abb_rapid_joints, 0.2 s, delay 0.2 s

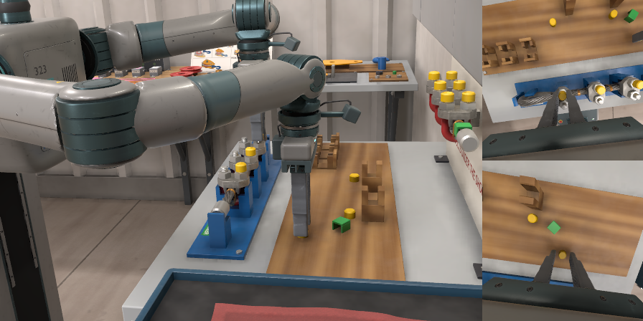R joints 90 28 -89 88 -90 91 -124, 667 -142 24, 0 0 -100, 6 -100 0, 35. L joints 95 33 -82 114 -82 98 -95, 529 122 107, 0 0 -100, 6 -100 0, 20. Torso joints 613. Camera 818 -1006 447, -27 91 -33, 96 26 -6
T_ROB_R: MoveAbsJ [90.2,28.4,-89.4,87.8,-90.1,90.7,-124.0], vmax, fine, tool0;
T_ROB_R: g_MoveTo 35.3;
T_ROB_L: MoveAbsJ [95.0,33.2,-82.1,114.3,-82.2,97.7,-94.9], vmax, fine, tool0;
T_ROB_L: g_MoveTo 20.0;
Set_torso [613.3];

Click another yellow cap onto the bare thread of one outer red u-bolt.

T_ROB_R: MoveAbsJ [89.6,28.4,-89.6,87.8,-90.5,90.2,-124.0], vmax, fine, tool0;
T_ROB_L: MoveAbsJ [94.9,33.2,-82.1,114.3,-82.2,97.7,-94.9], vmax, fine, tool0;
T_ROB_L: g_MoveTo 32.0;
